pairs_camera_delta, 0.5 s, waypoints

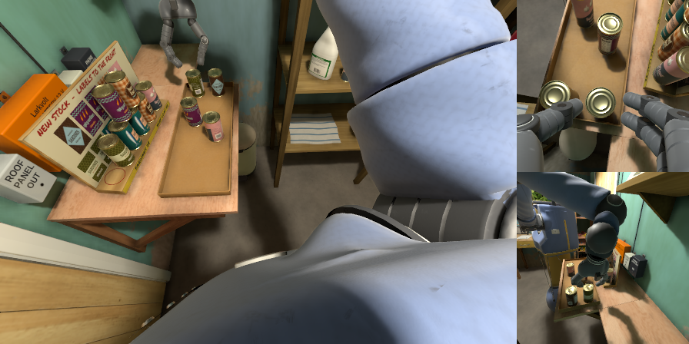R -244 -393 690, 7 85 52, -99 13 -8, 54, tips 0 -39 176, 15 37 178, -15 37 178. Base. Camera 501, 0 -54 -84

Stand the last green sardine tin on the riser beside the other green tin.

position x=+4 y=+23 z=+35 rotation rx=-0.1 ry=+1.0 rz=+1.7 thumb thumb_x=+0 thumb_y=+0 thumb_z=+0 index index_x=+0 index_y=+0 index_z=+0 middle middle_x=+0 middle_y=+0 middle_z=+0 | base forward=+0 left=+0 turn_left=+0.0
